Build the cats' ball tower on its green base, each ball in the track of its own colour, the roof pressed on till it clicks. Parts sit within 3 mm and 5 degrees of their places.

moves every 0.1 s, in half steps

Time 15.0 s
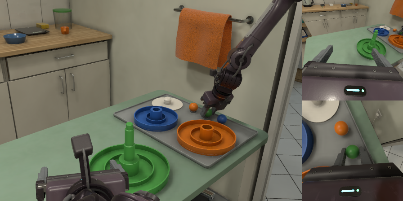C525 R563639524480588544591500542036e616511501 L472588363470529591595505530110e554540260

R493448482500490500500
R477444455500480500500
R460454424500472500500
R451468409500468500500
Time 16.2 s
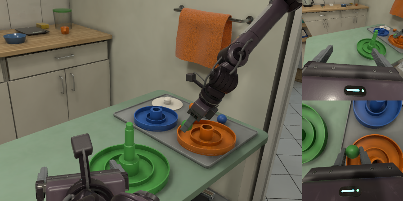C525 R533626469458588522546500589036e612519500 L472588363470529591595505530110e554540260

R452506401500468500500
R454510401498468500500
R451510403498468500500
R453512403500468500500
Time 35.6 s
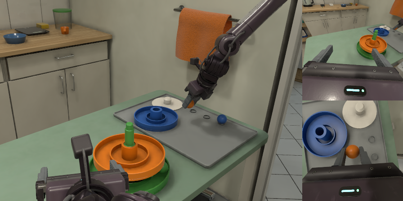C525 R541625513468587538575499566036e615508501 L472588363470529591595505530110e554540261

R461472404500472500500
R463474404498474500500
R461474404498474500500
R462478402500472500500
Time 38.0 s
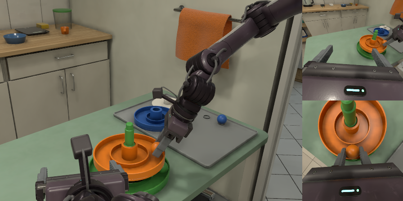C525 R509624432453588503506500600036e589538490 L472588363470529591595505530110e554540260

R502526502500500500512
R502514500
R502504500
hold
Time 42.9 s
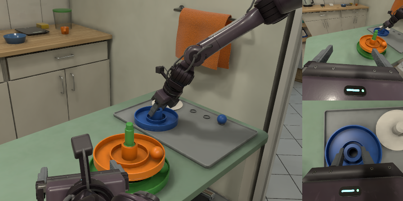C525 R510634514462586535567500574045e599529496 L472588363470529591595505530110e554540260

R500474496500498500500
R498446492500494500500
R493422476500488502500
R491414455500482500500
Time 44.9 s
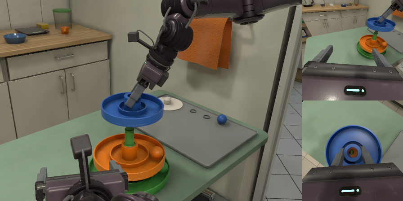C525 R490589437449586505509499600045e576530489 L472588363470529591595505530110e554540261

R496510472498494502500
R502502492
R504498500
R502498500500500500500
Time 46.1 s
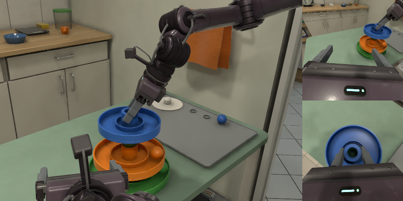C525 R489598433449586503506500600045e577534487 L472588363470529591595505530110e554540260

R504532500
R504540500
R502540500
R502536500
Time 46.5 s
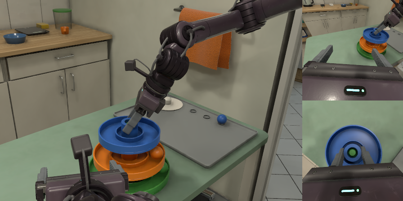C525 R489607434449586503506500600045e578536487 L472588363470529591595505530110e554540260

R504526498
R502516500500500500513
R502506500
hold
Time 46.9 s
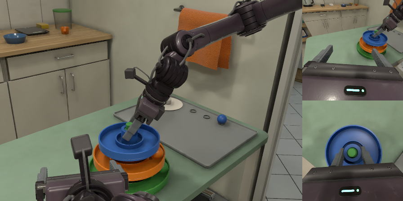C525 R489611434449586503506500600045e578537486 L472588363470529591595505530110e554540260

hold
hold
hold
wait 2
R524476499500502500500
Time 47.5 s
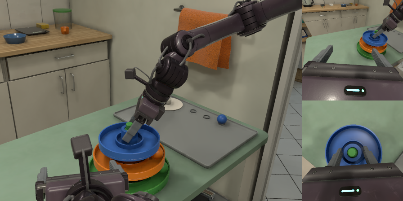C525 R489611433449586503506500600058e578537486 L472588363470529591595505530110e554540261

R548454499500506500500
R568442506500516500500
R577442516500526500496
R580466545500530498500
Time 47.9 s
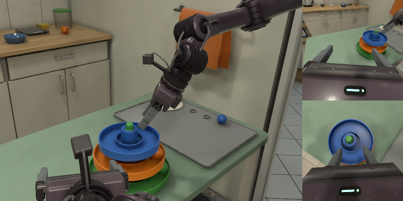C525 R502600435449586509517501598058e583534490 L472588363470529591595505530110e554540260

R580498573498532498500
R579518585498532498500
R579524585500532498500
R577526583500532498500
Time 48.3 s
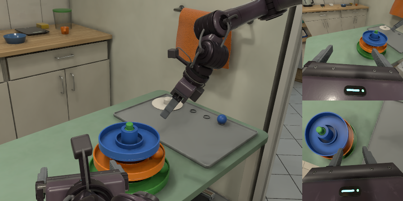C525 R519602452454586520541501591054e598525497 L472588363470529591595505530110e554540261

R576530580498530498500
R576532578498530498500
R576532580500530498500
R578532579500530498500
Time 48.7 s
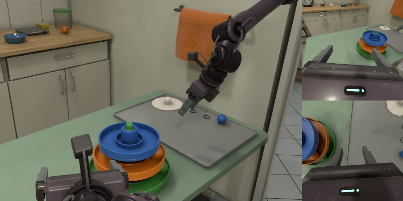C525 R535609470461587529561501579054e611512501 L472588363470529591595505530110e554540261

R578532579498530498500
R576532578498532500500
R578534577500532500500
R578534575500530498500
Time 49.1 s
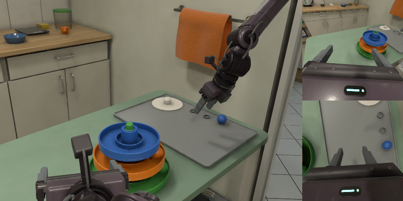C525 R552617487470588537578501562054e618502501 L472588363470529591595505530110e554540261

R578534575498530498500
R580532575498530498500
R578530573500530498500
R567524560500524498500
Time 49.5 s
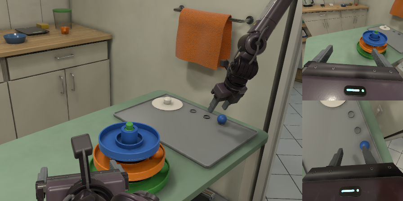C525 R569624504480589542591500542054e620497500 L472588363470529591595505530110e554540261

R554516545500518500500e506496498
R531508522500510500500e508502498
R510502505500504500500
hold
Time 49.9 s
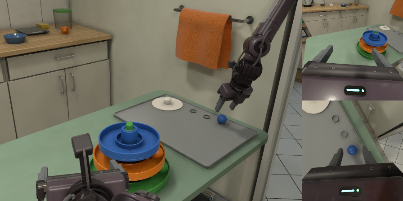C525 R576627511484589543594500534054e621496500 L472588363470529591595505530110e554540261

hold
hold
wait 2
R500498496
hold
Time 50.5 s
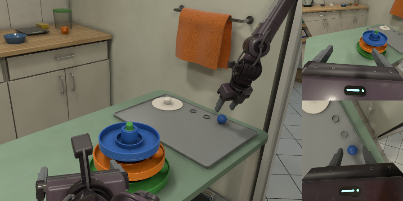C525 R576627511484589543594500534054e621496500 L472588363470529591595505530110e554540261

hold
hold
R502518500
R500536502
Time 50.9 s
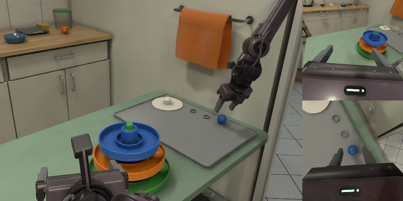C525 R576628511484589543594500534054e620498500 L472588363470529591595505530110e554540261

R500542504500498500500
R500536504
R502530500
R502522498500500500471
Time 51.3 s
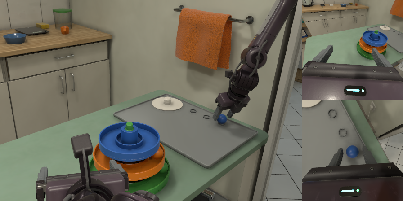C525 R575637511484589543594500535054e618505501 L472588363470529591595505530110e554540261

R502514498
R500508496
hold
hold
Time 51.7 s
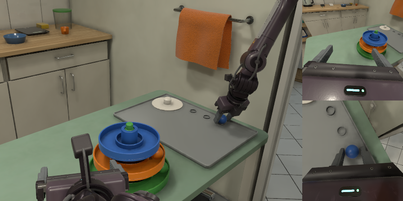C525 R575639511484589543594500535038e617507501 L472588363470529591595505530110e554540261

R502498500
hold
hold
hold
R498474496500496500500
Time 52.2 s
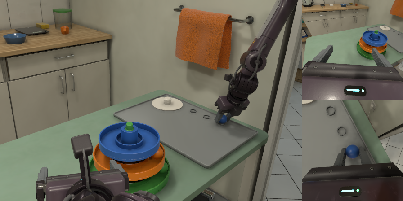C525 R575639511484589543594500535036e617507501 L472588363470529591595505530110e554540261

R493450490500490500500
R474440468500482500500
R453442445500474500500
R442446435502470502500
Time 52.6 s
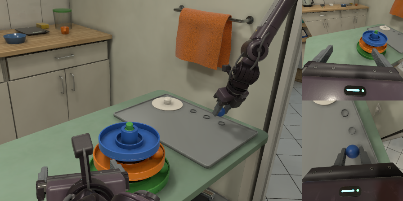C525 R569628505479589540588500547036e620499500 L472588363470529591595505530110e554540261

R438454430502470502500
R436460428500470500500
R436462428500470500500
R434464426500470500500
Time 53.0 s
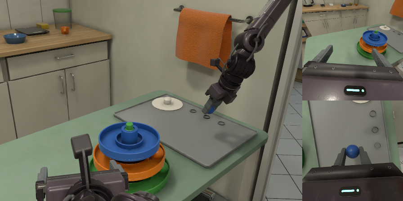C525 R555618489469589535575500566036e619499500 L472588363470529591595505530110e554540261

R436468426500470500500
R436470426500470502500
R434472424500470502500
R434474424500470500500
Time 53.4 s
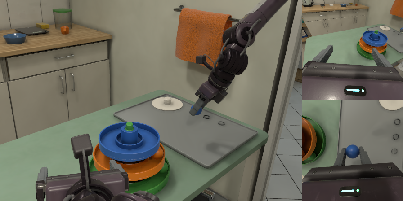C525 R540612473462589527557500582036e615507501 L472588363470529591595505530110e554540261

R434476422500470500500
R434478422500470500500
R434482424500470500500e441558489
R434484424500470500500
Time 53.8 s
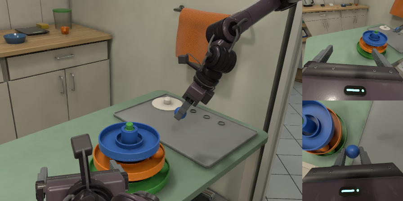C525 R525607456457589517537500593036e604520499 L472588363470529591595505530110e554540261

R434486422500470502500
R434492422500470502500
R436498424500470500500
R448502437500476500500
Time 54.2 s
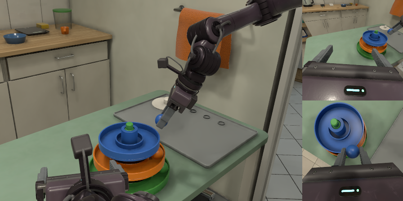C525 R510606439454588507514500599036e590532493 L472588363470529591595505530110e554540260

R463504454500482502500
R483502475
hold
R504498500
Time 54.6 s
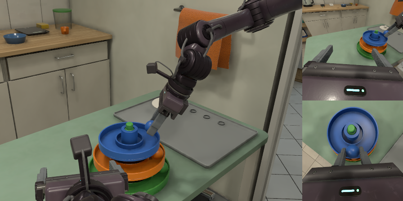C525 R505606432453588503506500600036e585535490 L472588363470529591595505530110e554540260

hold
hold
hold
R500500502
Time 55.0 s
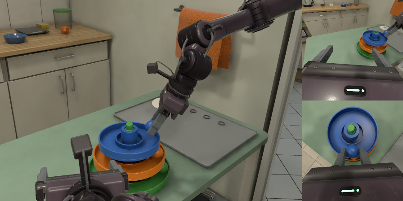C525 R505606432453588503506500600036e585535491 L472588363470529591595505530110e554540260

hold
R502498502
hold
hold
R502518500
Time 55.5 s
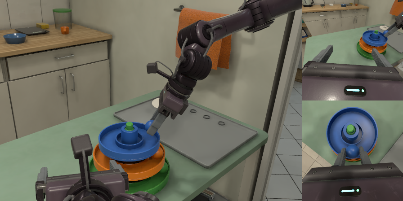C525 R505607432453588503506500600036e585535491 L472588363470529591595505530110e554540260

R502536500
R504536500
R504528500500500500512
R502514502
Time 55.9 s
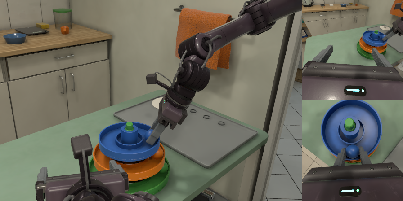C525 R505614433453588503506500600036e586537490 L472588363470529591595505530110e554540260

hold
hold
hold
hold
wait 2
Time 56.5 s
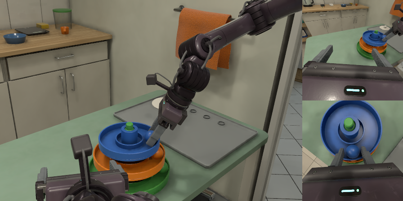C525 R505614433453588503506500600048e586537490 L472588363470529591595505530110e554540260

R508472498
R516448503500504500500
R518450535500512500500
R518464569502518502504
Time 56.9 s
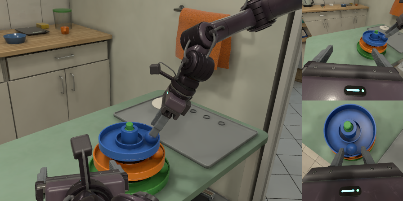C525 R507606435453588505510500599048e588534492 L472588363470529591595505530110e554540260

R519484591502522502500
R518504601500522502500
R516512607502522502500
R516514605502522502500
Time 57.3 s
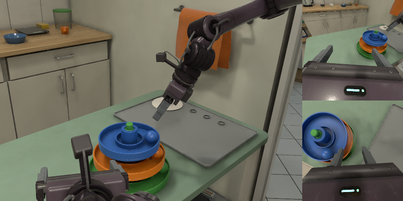C525 R511606457453587514527499596052e599524498 L472588363470529591595505530110e554540260

R516516603502522502500
R516518603502524502500
R518518603502524502500
R518518601502522502500
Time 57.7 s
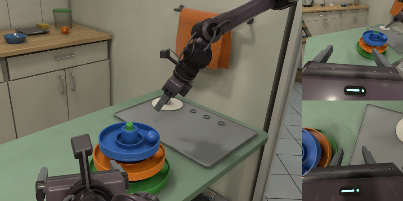C525 R514610481455587523544499590052e606518500 L472588363470529591595505530110e554540260

R518520601502522502500
R518520601500522502500
R518522601500522502500
R516520601502522502500
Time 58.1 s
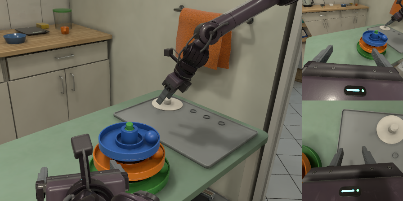C525 R517615504459586530558499581052e609515500 L472588363470529591595505530110e554540261

R518520601502522502500
R518522599502522502500
R518522599502522502500
R518522599502524502500
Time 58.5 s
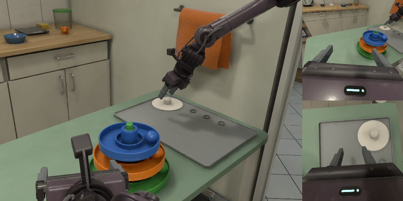C525 R521620527464585538571500570052e609516500 L472588363470529591595505530110e554540261

R518522599502524502500
R519520595502522502500e476522495
R516516579502518502500
R511510557502512502500
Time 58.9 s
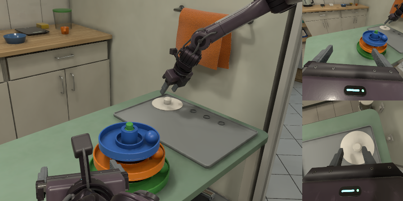C525 R524625548469584544582500557052e605521499 L472588364470529591595505530110e554540260

R510504529502506500500
hold
hold
hold
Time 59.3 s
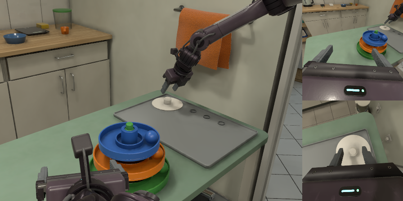C525 R525626551470584545583500555052e604522499 L472588363470529591595505530110e554540260

hold
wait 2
R502496496
hold
hold
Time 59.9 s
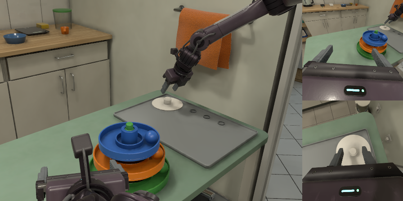C525 R525626551470584545583500555052e604522499 L472588363470529591595505530110e554540260

hold
R500518500
R498536504
R498540502
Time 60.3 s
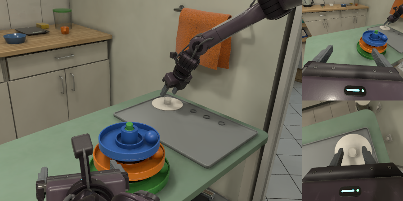C525 R524632552470584545583500555052e602525498 L472588363470529591595505530110e554540260

R500534502
R500528500
R502520498500500500470
R502512496
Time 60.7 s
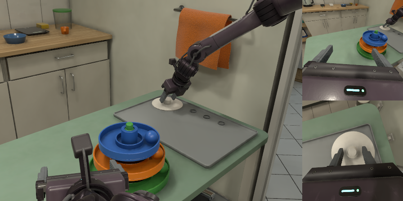C525 R524638552470584545583500555052e599530496 L472588363470529591595505530110e554540260

R502506498
hold
R500500498
hold
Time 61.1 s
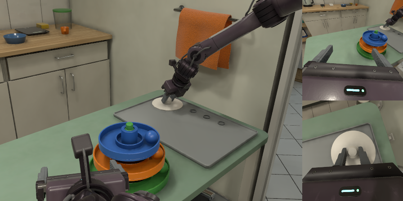C525 R524639552470584545583500555033e598531495 L472588363470529591595505530110e554540260

hold
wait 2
R499474490500498500500
R495450478500494500500
R489440451500486502500
